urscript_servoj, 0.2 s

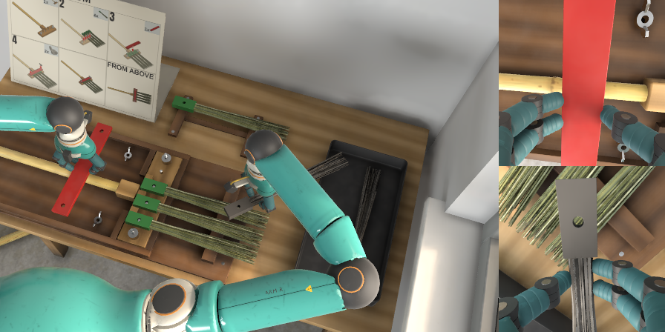R joints 101 110 -61 123 108 -90 8, 401 -372 97, 2 -1 -100, 85 53 1, 17, tips 0 -17 145, 12 17 146, -12 17 146. L joints 128 50 -79 107 -76 92 -18, 450 49 83, 2 9 -100, -22 -97 -9, 33, tips 0 25 145, 12 -24 146, -12 -25 146. Torso joints 361. Base. Camera -141 -347 1269, 47 0 -88, 7 -100 4
servoj([1.7554, 1.9176, -1.0559, 2.1405, 1.8886, -1.5731, 0.1381]) # right
rq_move(221) # right
set_thumb([0.000, -0.017, 0.145]) # right
set_index([0.012, 0.017, 0.146]) # right
set_middle([-0.012, 0.017, 0.146]) # right
servoj([2.2403, 0.8738, -1.3864, 1.8735, -1.3334, 1.6128, -0.3102]) # left
rq_move(189) # left
set_thumb([0.000, 0.025, 0.145]) # left
set_index([0.012, -0.024, 0.146]) # left
set_middle([-0.012, -0.025, 0.146]) # left
set_torso([0.361])
set_base([0.000, 0.000, 0.0000])

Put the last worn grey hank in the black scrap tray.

servoj([1.7794, 2.1081, -1.1834, 2.1110, 1.8956, -1.5044, -0.3651]) # right
rq_move(250) # right
set_thumb([0.000, 0.004, 0.134]) # right
set_index([0.012, -0.001, 0.139]) # right
set_middle([-0.012, 0.000, 0.139]) # right
servoj([2.2409, 0.8729, -1.3865, 1.8728, -1.3330, 1.6139, -0.3100]) # left
rq_move(219) # left
set_thumb([0.000, 0.010, 0.140]) # left
set_index([0.012, -0.012, 0.142]) # left
set_middle([-0.012, -0.013, 0.143]) # left
set_base([0.000, 0.000, 0.0001])
